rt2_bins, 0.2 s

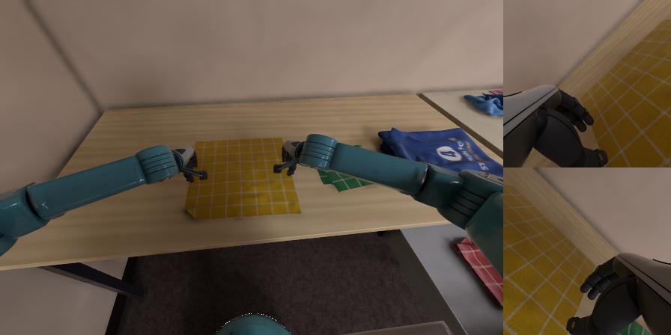R 567 -170 857, 12 -1 -99, 99 -1 12, 40, tips 15 19 124, 21 74 126, 4 74 125. L 572 142 858, 14 0 -99, -99 2 -14, 40, tips 15 -19 125, 21 -74 125, 4 -74 125. Base. Head -6 49. Camera 158 -8 1330, 66 -7 -75, -10 -99 0

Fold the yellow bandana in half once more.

0 150 132 126 129 144 126 148 128 128 128 128 128 128 128 128 128 152 123 125 129 144 127 148 128 128 128 128 128 128 128 128 128 128 128 128 128 128
